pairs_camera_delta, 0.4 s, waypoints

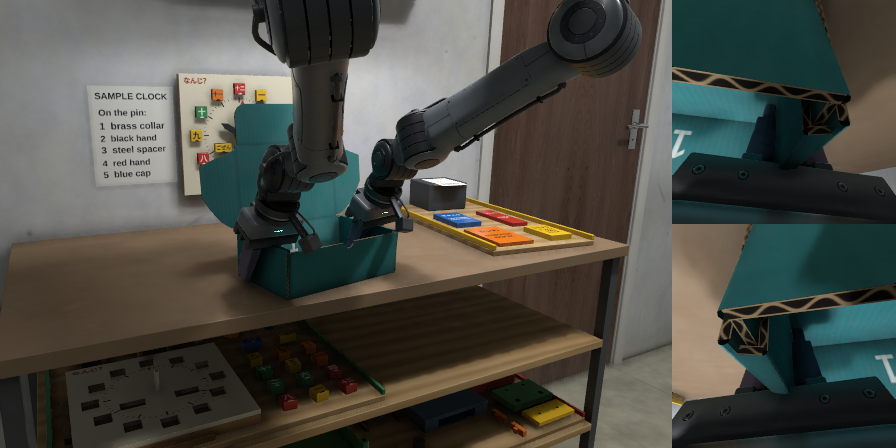R 44 45 1067, -29 76 59, -77 18 -61, 22. L -140 77 919, -34 77 54, -78 10 -62, 22. Base. Camera 314, 1 -97 -23

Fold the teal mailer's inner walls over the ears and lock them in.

R: position x=+6 y=+16 z=+8 rotation rx=+2.3 ry=+0.1 rz=+0.6 grip=-2 | L: position x=-10 y=+18 z=-3 rotation rx=+1.0 ry=-0.9 rz=+2.4 grip=-2 | base forward=+0 left=+0 turn_left=+0.0
